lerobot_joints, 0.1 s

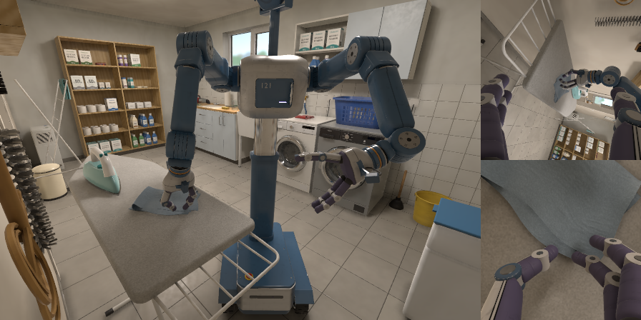R joints 112 9 77 -23 -50 -120, 539 -342 914, -27 -21 -94, -63 77 1, 28, tips 0 -12 145, 12 45 147, -12 21 147. L joints 109 3 68 74 -71 43, 651 37 1052, 5 -91 -40, 1 -40 92, 126, tips 0 76 146, 12 -74 147, -12 -74 147. Torso joints 838. Camera 1152 -136 1296, -94 -1 -34, -1 100 0
{"right_j1.pos": 111.9, "right_j2.pos": 9.3, "right_j3.pos": 77.2, "right_j4.pos": -23.0, "right_j5.pos": -50.1, "right_j6.pos": -120.4, "right_grip.pos": 22, "right_thumb_x.pos": 0.0, "right_thumb_y.pos": -12.1, "right_thumb_z.pos": 145.1, "right_index_x.pos": 11.5, "right_index_y.pos": 44.6, "right_index_z.pos": 146.9, "right_middle_x.pos": -11.5, "right_middle_y.pos": 21.4, "right_middle_z.pos": 146.8, "left_j1.pos": 109.1, "left_j2.pos": 3.1, "left_j3.pos": 67.5, "left_j4.pos": 73.5, "left_j5.pos": -71.3, "left_j6.pos": 42.6, "left_grip.pos": 100, "left_thumb_x.pos": 0.0, "left_thumb_y.pos": 75.6, "left_thumb_z.pos": 145.6, "left_index_x.pos": 11.5, "left_index_y.pos": -74.0, "left_index_z.pos": 146.6, "left_middle_x.pos": -11.5, "left_middle_y.pos": -74.0, "left_middle_z.pos": 146.6, "t1.pos": 837.7}

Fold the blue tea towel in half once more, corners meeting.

{"right_j1.pos": 111.1, "right_j2.pos": 9.1, "right_j3.pos": 76.3, "right_j4.pos": -21.3, "right_j5.pos": -51.4, "right_j6.pos": -125.0, "right_grip.pos": 22, "right_thumb_x.pos": 0.0, "right_thumb_y.pos": -12.2, "right_thumb_z.pos": 145.1, "right_index_x.pos": 11.5, "right_index_y.pos": 44.3, "right_index_z.pos": 146.9, "right_middle_x.pos": -11.5, "right_middle_y.pos": 22.4, "right_middle_z.pos": 147.5, "left_j1.pos": 109.0, "left_j2.pos": 3.1, "left_j3.pos": 67.5, "left_j4.pos": 73.5, "left_j5.pos": -71.3, "left_j6.pos": 42.6, "left_grip.pos": 100, "left_thumb_x.pos": 0.0, "left_thumb_y.pos": 75.2, "left_thumb_z.pos": 145.0, "left_index_x.pos": 11.5, "left_index_y.pos": -73.5, "left_index_z.pos": 146.6, "left_middle_x.pos": -11.5, "left_middle_y.pos": -73.5, "left_middle_z.pos": 146.6, "t1.pos": 837.7}
